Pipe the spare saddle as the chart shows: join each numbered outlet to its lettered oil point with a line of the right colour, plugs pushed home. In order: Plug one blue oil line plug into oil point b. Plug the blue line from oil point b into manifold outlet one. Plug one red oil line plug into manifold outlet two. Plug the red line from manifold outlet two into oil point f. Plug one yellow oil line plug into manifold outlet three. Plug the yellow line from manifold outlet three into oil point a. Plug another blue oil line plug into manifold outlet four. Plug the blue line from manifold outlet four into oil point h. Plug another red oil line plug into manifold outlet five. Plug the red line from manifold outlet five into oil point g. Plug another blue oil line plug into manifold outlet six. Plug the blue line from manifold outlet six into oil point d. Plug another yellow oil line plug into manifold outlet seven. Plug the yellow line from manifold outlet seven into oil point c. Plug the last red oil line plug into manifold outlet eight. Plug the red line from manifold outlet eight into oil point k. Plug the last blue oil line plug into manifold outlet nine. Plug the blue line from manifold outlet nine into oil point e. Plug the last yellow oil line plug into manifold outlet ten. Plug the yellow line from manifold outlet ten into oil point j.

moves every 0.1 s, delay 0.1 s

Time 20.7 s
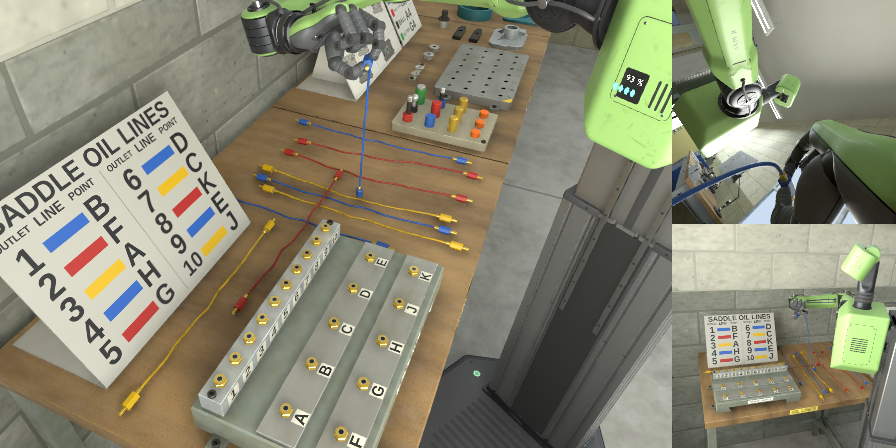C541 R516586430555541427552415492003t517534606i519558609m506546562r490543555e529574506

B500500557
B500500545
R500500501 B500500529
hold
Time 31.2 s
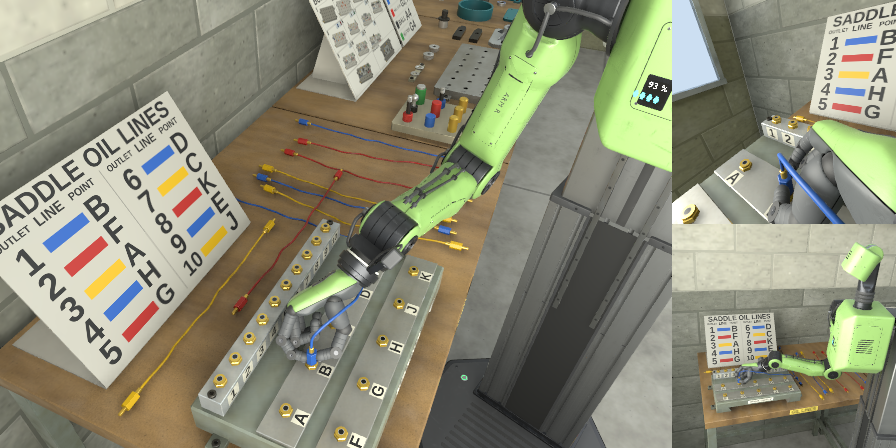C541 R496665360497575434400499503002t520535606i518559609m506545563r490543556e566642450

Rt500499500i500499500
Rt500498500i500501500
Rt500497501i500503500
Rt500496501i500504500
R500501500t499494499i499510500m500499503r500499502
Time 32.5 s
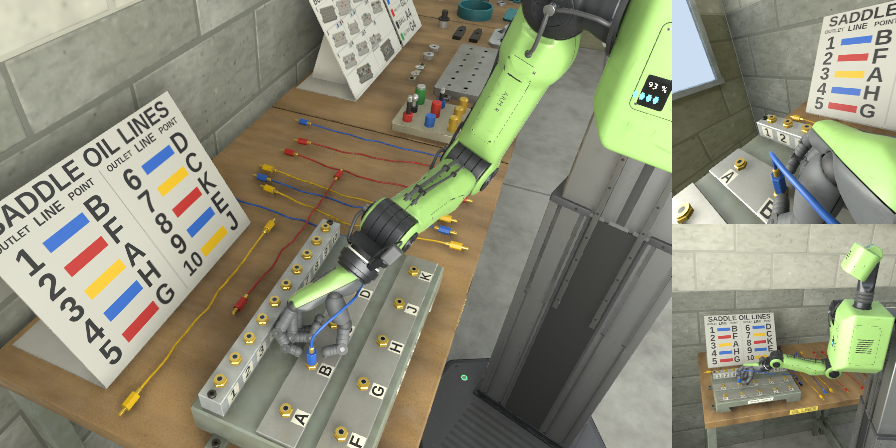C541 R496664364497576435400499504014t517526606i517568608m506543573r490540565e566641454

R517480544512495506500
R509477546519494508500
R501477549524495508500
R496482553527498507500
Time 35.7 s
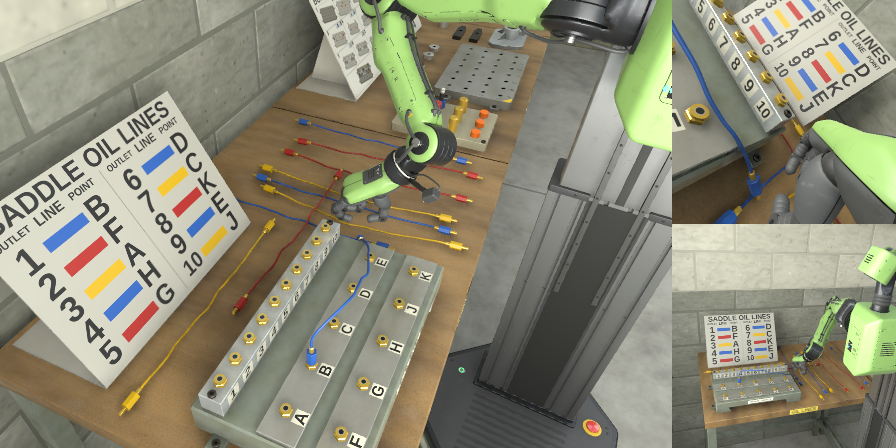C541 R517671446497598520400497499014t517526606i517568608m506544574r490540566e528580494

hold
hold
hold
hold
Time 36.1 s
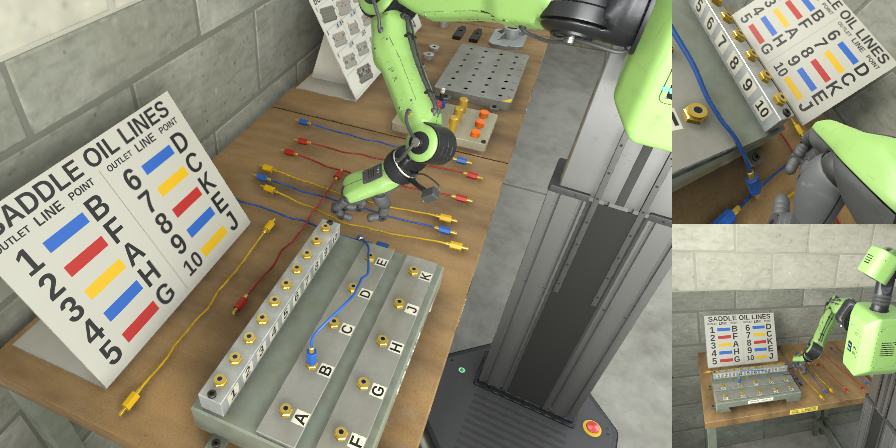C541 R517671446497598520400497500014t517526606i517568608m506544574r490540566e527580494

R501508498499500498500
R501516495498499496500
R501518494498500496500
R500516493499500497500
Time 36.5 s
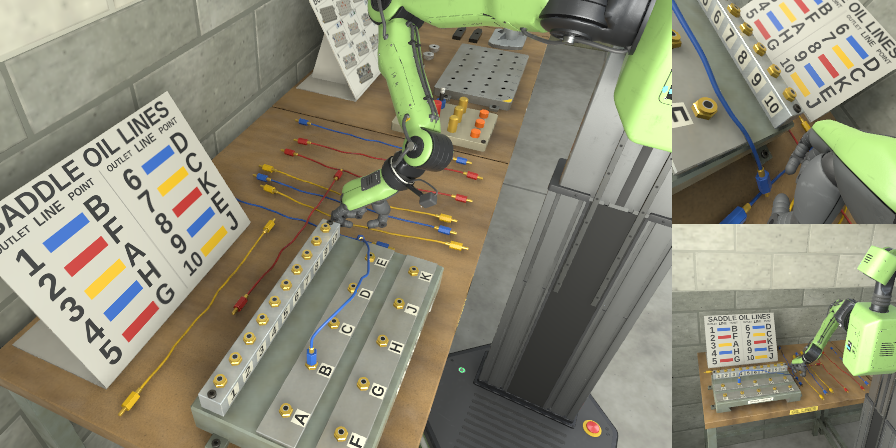C541 R517675445501598519400501499014t517526606i517568608m506544574r490540566e532584497

R500512492
R499508493500500499500
R500503495
hold
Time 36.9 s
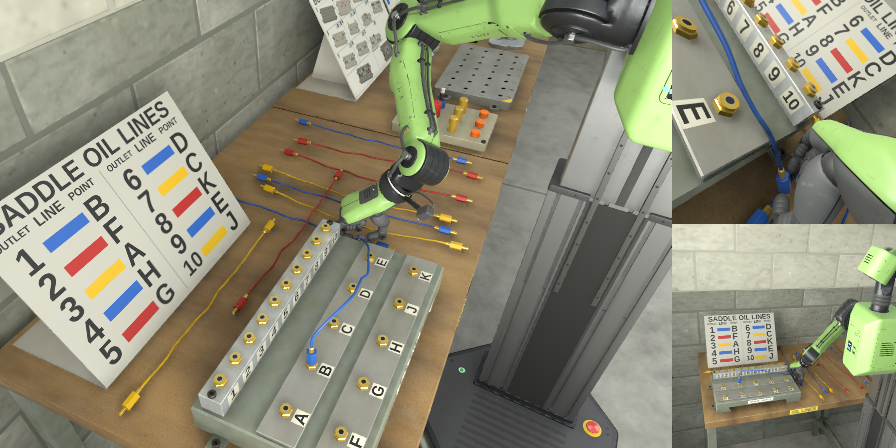C541 R517680442503598518400504499014t517526606i517568608m506544574r490540566e541595499

R500500500
hold
Rt501504500i501495500
Rt501505500
Rt500504500i500494500
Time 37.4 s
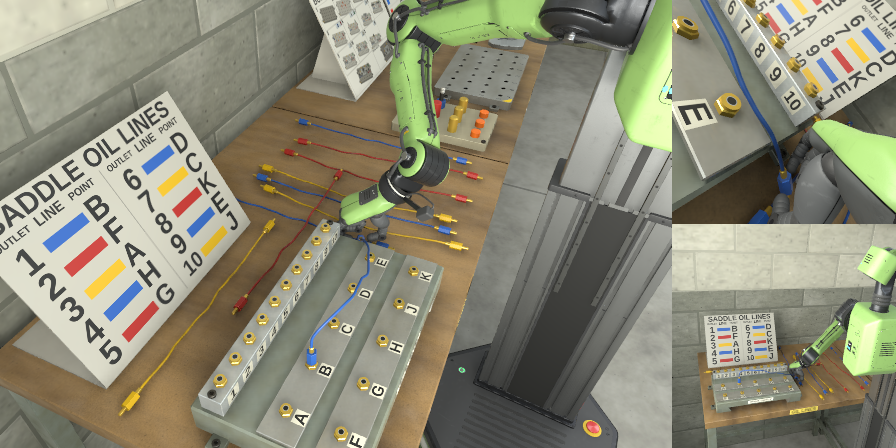C541 R517680442503598518400504499013t517527606i517567608m506544574r490540566e542596499

Rt500502500i501494500
Ri501494500
Rt500502500i501494500
Rt500503500
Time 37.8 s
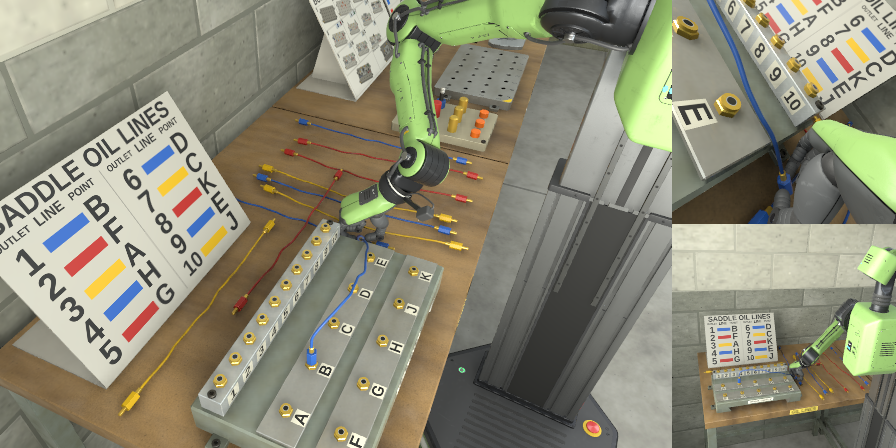C541 R517680442503598518400504499006t518531607i518560608m506544574r490540566e542596499

Rt500503498i500496497
Rt501510494i502490492m500500497r500500498
Rt502517490i504483488r500500497
Rt502517490i504482487m500500497
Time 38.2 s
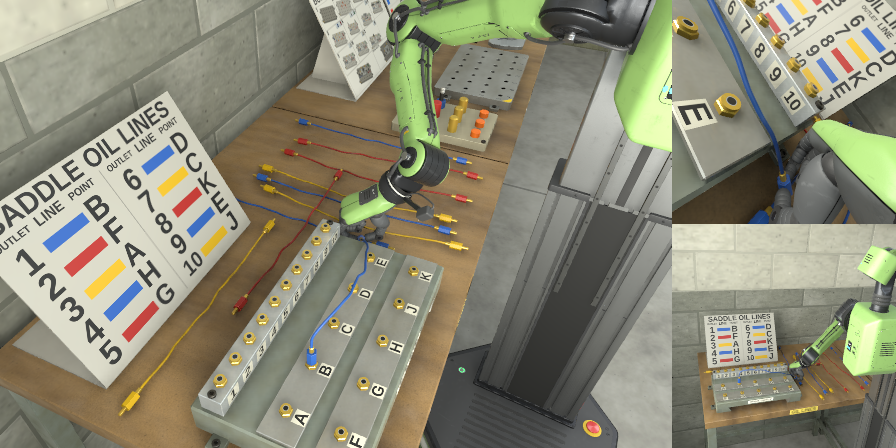C541 R517680442503598518400504499003t518533606i518558608m506544574r490540565e542596499

Rt502519490i504480487m500500497r500500497
Rm500500497r500500497
Rm500500497
Rm500500497r500501497
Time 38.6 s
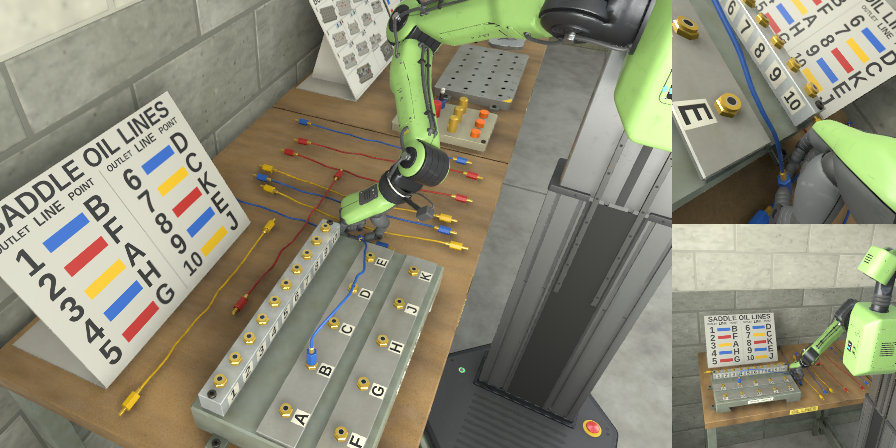C541 R517680442503598518400504499002t518534606i519558609m506544569r490540561e542596499

hold
Ri504480485m500500497r500501497
R500498499
R500485497500499502500m500500497r500501498
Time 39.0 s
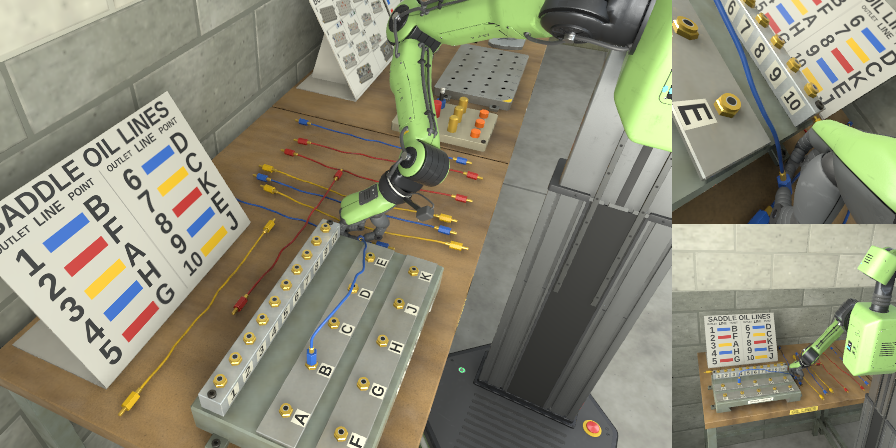C541 R517680442503598518400504499002t517534606i519558609m507544566r490541558e542596499

R500472495500500505500
R498468498498508508500
R495470502495518511500m500501499r500501499
R493471504492522513500
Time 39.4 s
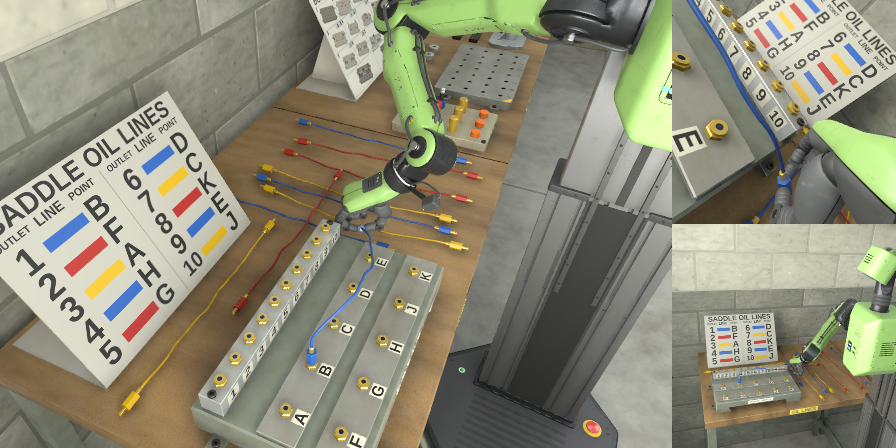C541 R517671440497599517400496504002t517534606i518558609m507544563r490542556e534589497

R491472503490523514500
R487473499488522515500
R484473494486521516500
R481473490484518516500
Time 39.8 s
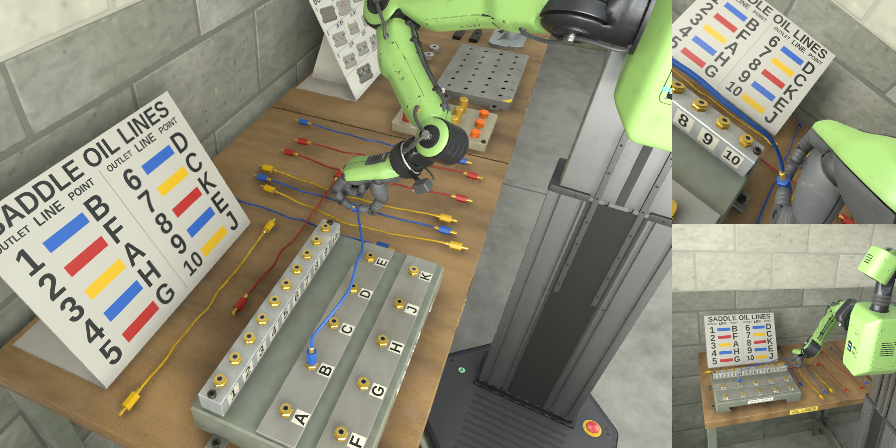C541 R512659441481598505409480537003t517534606i518558609m507545563r490543556e529586494

R478474488483517516500
R473476485482516516500
R469477483480515516500
R465475479479514516500
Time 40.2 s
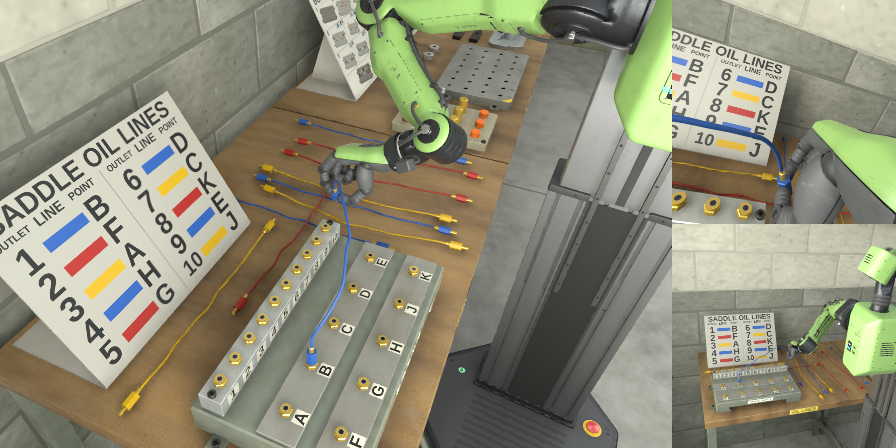C541 R502648435458590489428474565003t517534606i518558609m507545563r490543556e526586490

R461473475479513516500
R460470471479511514500
R461467467480510512500
R465465463482507508500
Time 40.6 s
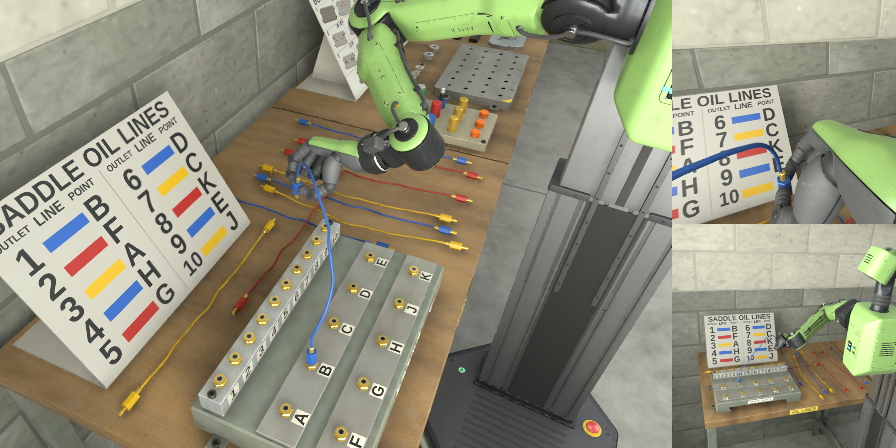C541 R485636424436572474448484584003t517534606i518558609m507545563r490543556e523589484

R469465458484503505500
R473467453487497501500
R477470449490492498500
R481474446495487497500
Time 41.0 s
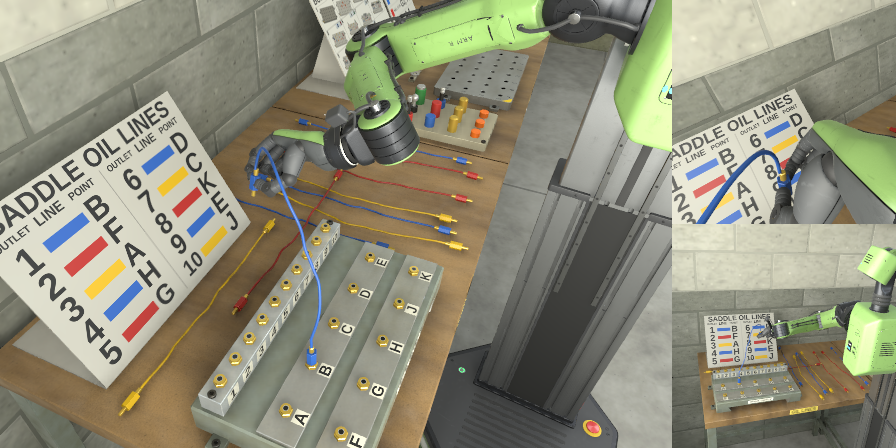C541 R471621405430560462454502589003t517534606i518558609m507545563r490543556e522601472

R485477443499483496500
R489481442502480495500
R492485441505478496500
R494487442507477497500
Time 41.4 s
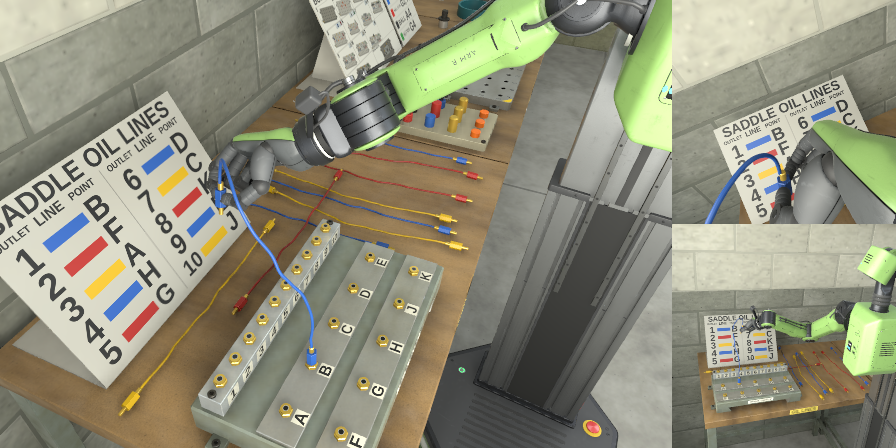C541 R465611381444563446436509577003t517534606i518558609m507545563r490543556e521612452

R496489442509476498500
R498492443511475499500
R500498446511475500500
R501522463508481501500
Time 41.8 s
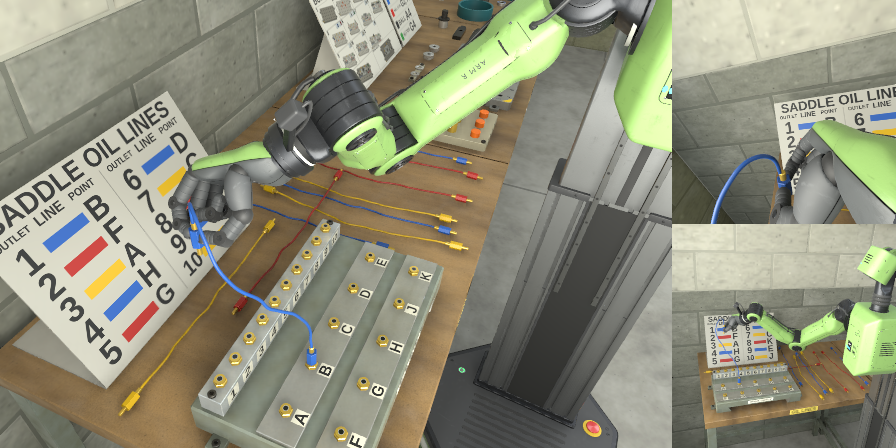C541 R463607357467573440415504552003t517534606i518558609m507545563r490543556e523616428

R502549483504488502500
R503564498502492501500
R503566504500494500500
R503562505500494500500
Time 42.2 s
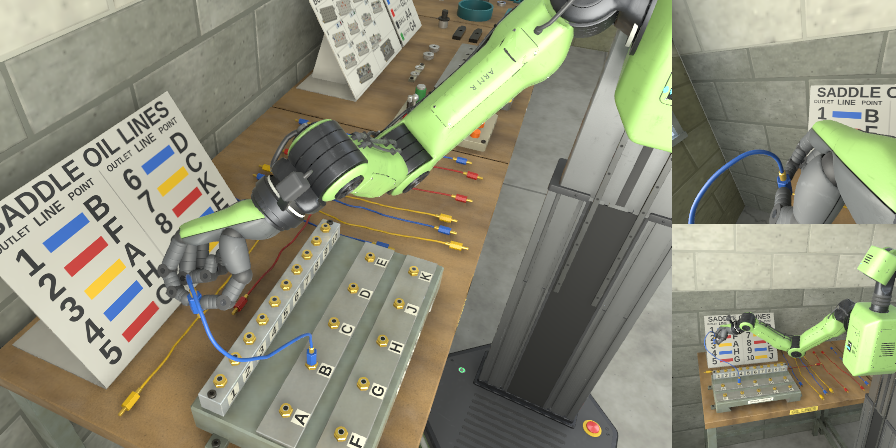C541 R464623347478577440406500534003t517534606i518558609m507545563r490543556e529621425

R503556504500494500500
R502544502500495500500
R501534502500496500500
R500518501
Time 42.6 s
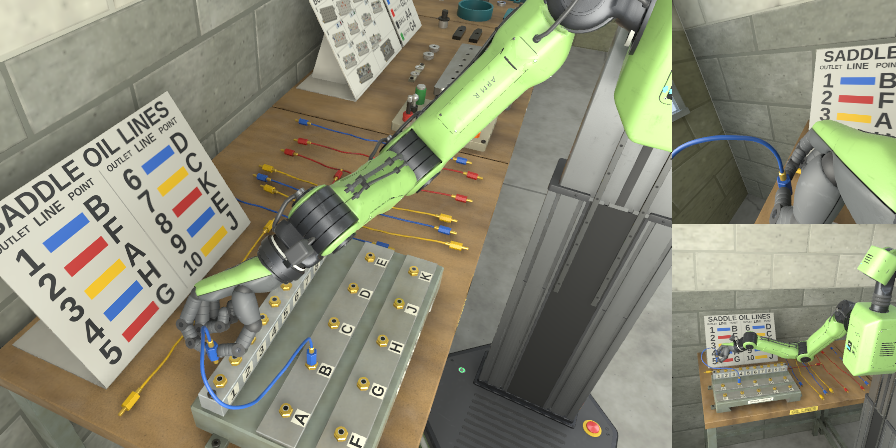C541 R465647348483577439404500527003t517534606i518558609m507545563r490543556e535628433

R501506501500499500500
hold
hold
hold
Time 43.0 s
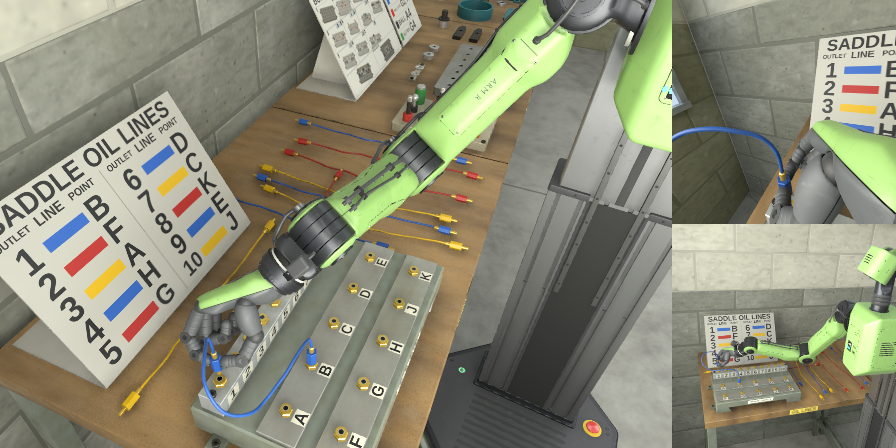C541 R465651349484577438403500525003t517534606i518558609m507545563r490543556e537629434

hold
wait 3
R499503500499498502500t503519489i505479483
R499507501498496504500
R500508501
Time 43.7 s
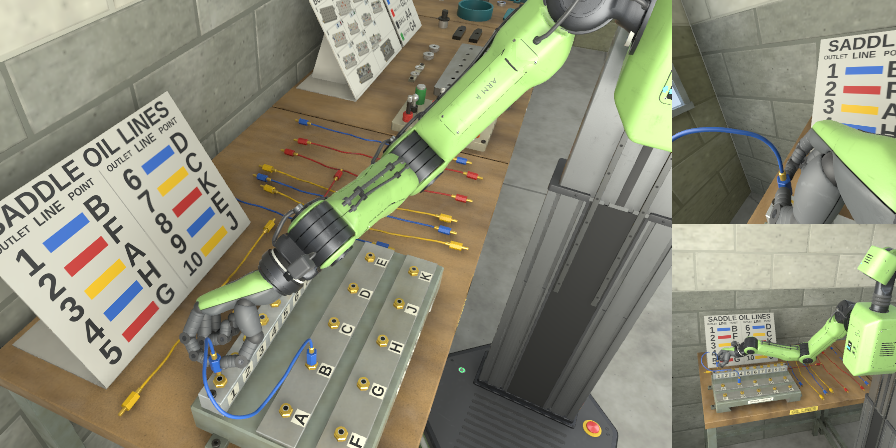C541 R465652349484576437403498523003t518533606i518558609m507545563r490543556e537629435

R500506501499498501500
R500505500
R500507500500499500500
R501508500
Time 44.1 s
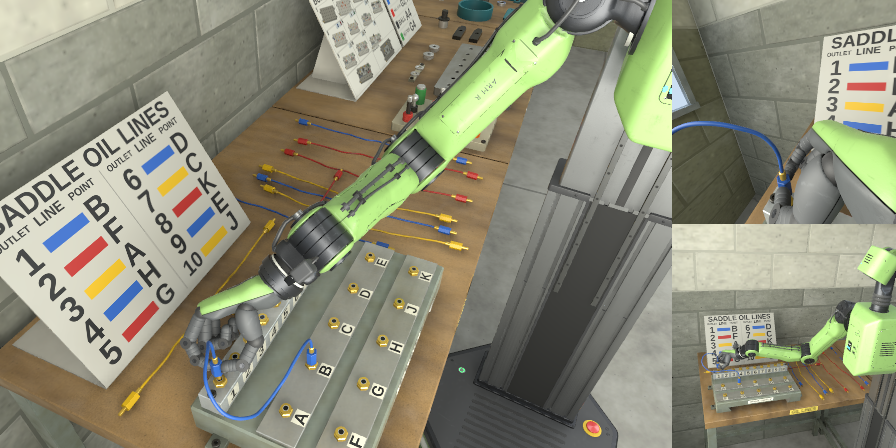C541 R465655349484575436402497520003t518533606i518558609m507545563r490543556e537629437

R501509501500499500500
R501510501
R502511501501499499500
R502511501
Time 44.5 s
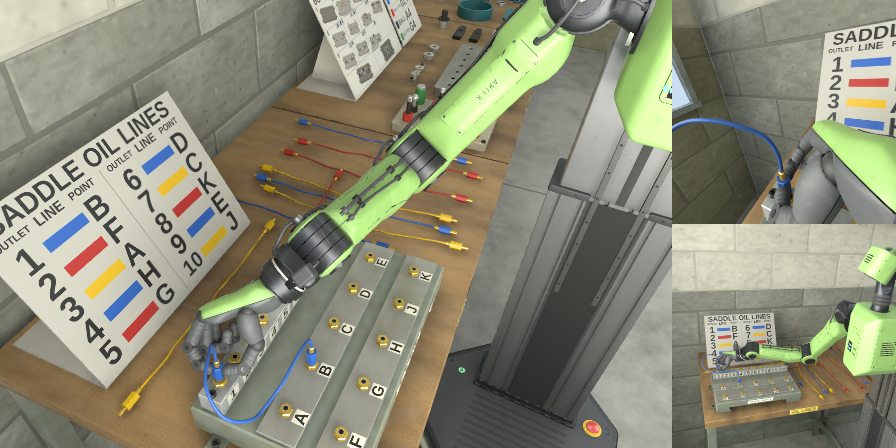C541 R465657349485575435402496519003t518533606i519558609m507545563r490543556e538630437

R502513501501499499500
R502514502
R502516502
R502518502501500498500t500520488i504479486
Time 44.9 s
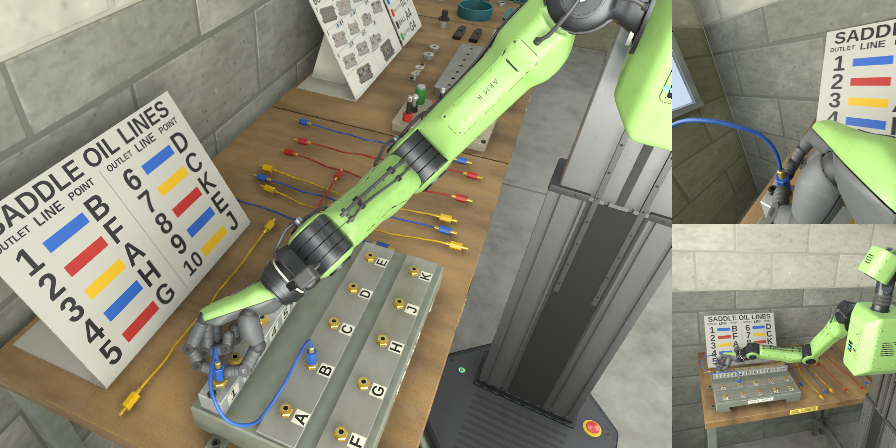C541 R465658349485575435402496517003t520534606i519558608m507545563r490543556e538630437

R503516502501499499500
R503516502
R502514502
R500507501501501498500
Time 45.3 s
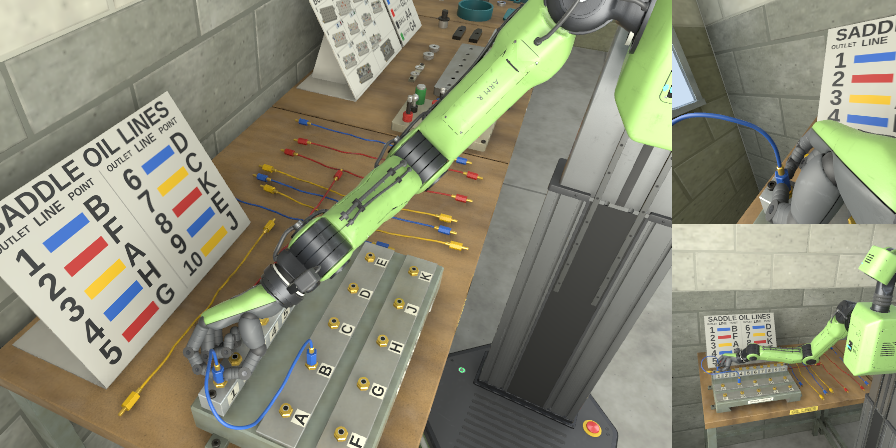C541 R466660349486574434401495516002t521535605i519559608m507545563r490543556e539630438

R499500500501502498500
R498497499501502498500
R498496499
R500500499
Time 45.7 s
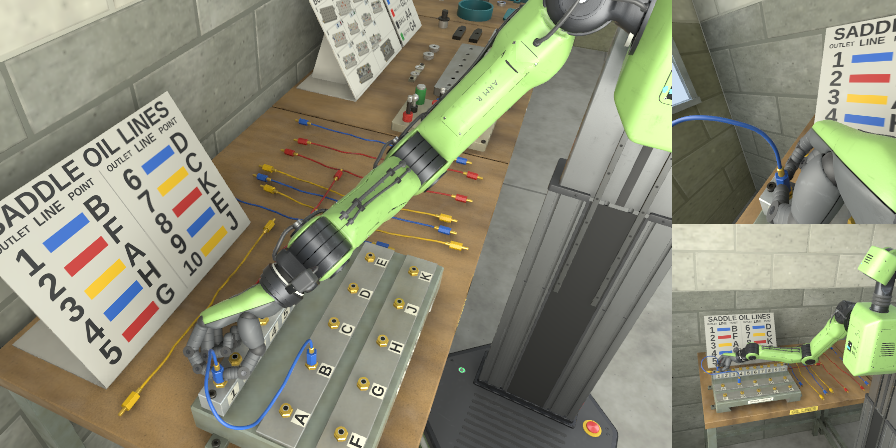C541 R465659349486575436402497518002t520534606i518558609m507545563r490543556e539630437

R501505499
R502510500500498500500
R502514501
R501509500501500499500
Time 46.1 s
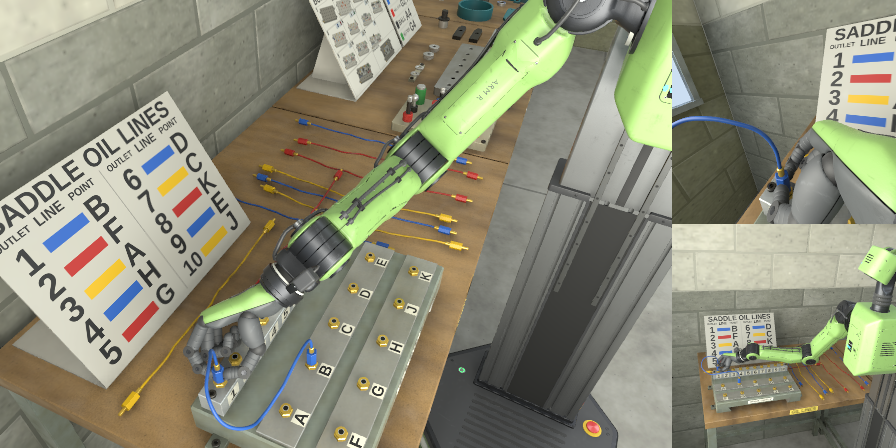C541 R465659349486574435402496517002t520534606i519559609m507545563r490543556e539630437

R500503500
R499501499501501499500
hold
hold
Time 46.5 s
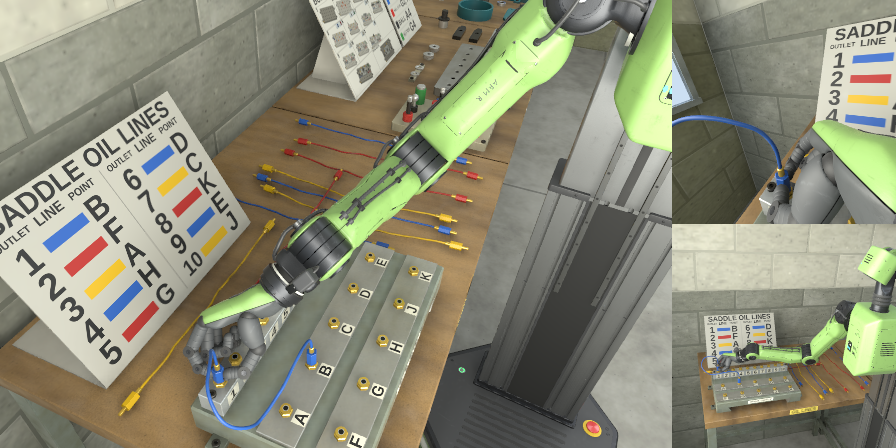C541 R465659349486575436402496517002t520534606i519558609m507545563r490543556e539630437

Rt500510495i502488493
Rt501500500i500499500
Rt500498500i500501500
Rt500497501i500503500
Rt500496501i500504500
Rt498492500i499510499m500499503r500499502
Ri499507499m500499507r500498506
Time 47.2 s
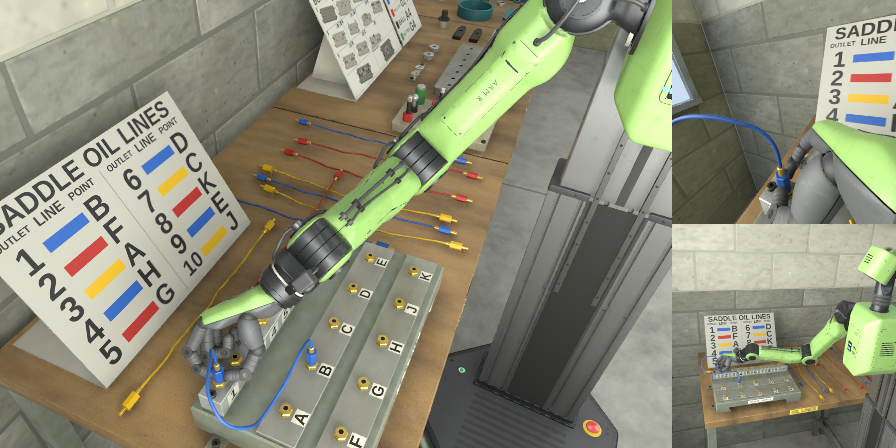C541 R465660349486575436402496518007t520531606i518561609m507545563r490543556e539630437

Rt497497500m500498507r500498508
Rm500499507r500498506
Rm500500505r500499505
R502496507500501500500
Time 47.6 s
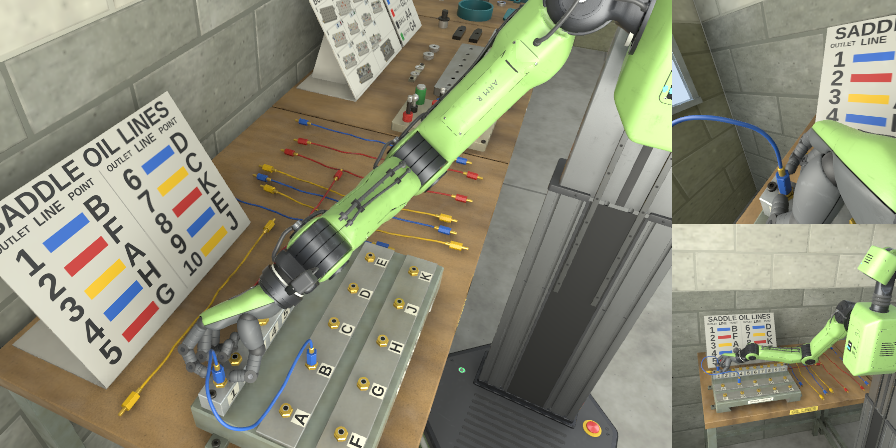C541 R465660349486575436402496518015t518526606i517568608m507543570r490541563e539630437

R505489519500502501500
R513487531500502502500m500500501
R525491540501500502500
R534496545502499500500
